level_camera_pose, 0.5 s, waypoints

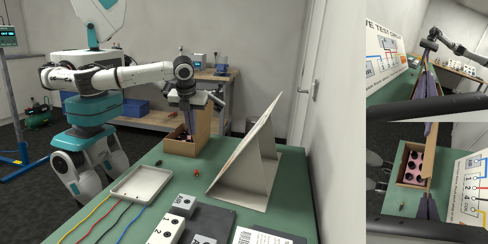R 36 345 876, 13 93 33, 93 0 -37, 2. L 94 322 1085, -37 0 -93, -81 -48 32, 2. Base. Camera 479, 0 33 94, 100 0 0
R509586469513593533593500463002 L523581521463500407419452532002 B500500500

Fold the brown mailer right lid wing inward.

R509586469513593533593500463000 L524581521463500407418453533014
